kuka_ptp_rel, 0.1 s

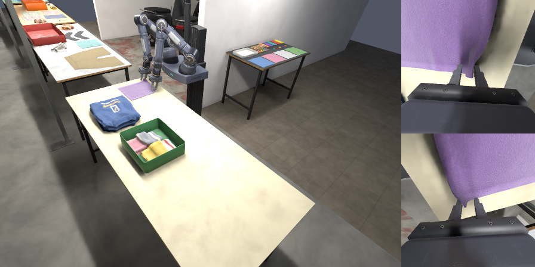R joints -19 54 -7 127 -99 29 23, 369 -156 29, 20 -21 -96, 98 0 21, 28. L joints -52 63 -33 124 -75 -6 18, 369 64 31, 21 0 -98, -98 0 -21, 28. Torso joints 576. Base. Camera 1211 1706 1045, -51 -57 -64, -78 62 8

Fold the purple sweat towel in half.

R: PTP_REL {A1 -0.05, A2 -0.14, A3 0.00, A4 0.04, A5 0.22, A6 -0.01, A7 -0.21}
L: PTP_REL {A1 0.12, A2 -0.24, A3 0.16, A4 0.04, A5 -0.41, A6 0.23, A7 0.29}
